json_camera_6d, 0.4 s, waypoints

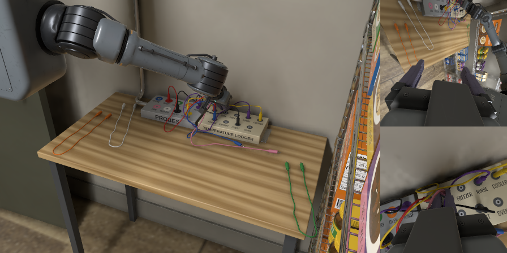R 145 -82 1542, 35 38 86, 83 30 -47, 12. L -490 -303 1341, 69 71 15, 47 -28 -84, 94. Base. Camera 844, 0 -84 -54
{"right": {"position": [0.145, -0.082, 1.542], "rotation": [0.439, -0.873, 0.214, 0.829, 0.301, -0.471], "gripper": 0.012}, "left": {"position": [-0.490, -0.303, 1.341], "rotation": [0.553, -0.644, 0.529, 0.474, -0.279, -0.835], "gripper": 0.094}, "base": [0.000, 0.000, 0.000]}

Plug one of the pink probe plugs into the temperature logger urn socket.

{"right": {"position": [0.145, -0.078, 1.543], "rotation": [0.444, -0.868, 0.222, 0.829, 0.304, -0.470], "gripper": 0.000}, "left": {"position": [-0.490, -0.303, 1.341], "rotation": [0.553, -0.644, 0.529, 0.474, -0.279, -0.835], "gripper": 0.094}, "base": [0.000, 0.000, 0.000]}
